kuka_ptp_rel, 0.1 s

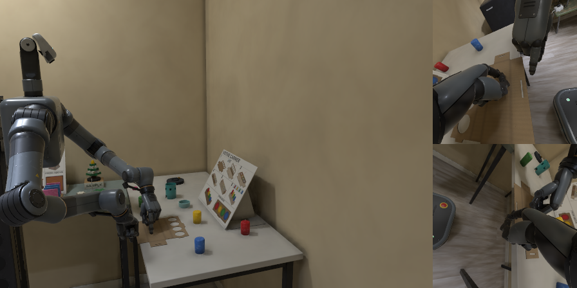R joints -7 55 -51 126 18 -49 -2, 336 -154 5, 5 -23 -97, 50 85 -17, 0, tips 35 77 95, 30 110 121, 6 41 65, -13 38 59. L joints 35 35 -69 100 54 -49 0, 429 -29 17, -19 4 -98, -36 93 10, 0, tips 35 -77 95, 29 -106 123, 6 -41 65, -13 -38 59. Torso joints 734. Base. Camera 229 -1393 622, 35 92 -18, 93 -36 -1

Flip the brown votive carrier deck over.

L: SET_index({index_x 0.0, index_y -0.4, index_z -1.0})
